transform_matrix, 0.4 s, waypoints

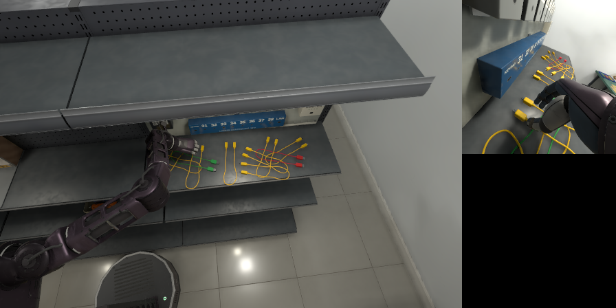R 454 -593 1116, 32 -10 -94, -27 -96 1, 27, tips 13 20 105, 18 59 105, 3 59 106, -10 59 102, -23 61 92. Base. Camera -131 -629 2001, 48 -13 -87, -27 -96 -1
matrix: 0.906 -0.273 0.322 0.454 -0.254 -0.962 -0.101 -0.593 0.338 0.009 -0.941 1.116; gripper: 0.027; thumb: 0.013 0.020 0.105; index: 0.018 0.059 0.105; middle: 0.003 0.059 0.106; ring: -0.010 0.059 0.102; little: -0.023 0.061 0.092
base: 0.000 0.000 0.000

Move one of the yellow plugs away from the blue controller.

matrix: 0.907 -0.306 0.289 0.453 -0.270 -0.950 -0.159 -0.594 0.323 0.067 -0.944 1.103; thumb: 0.013 0.019 0.105
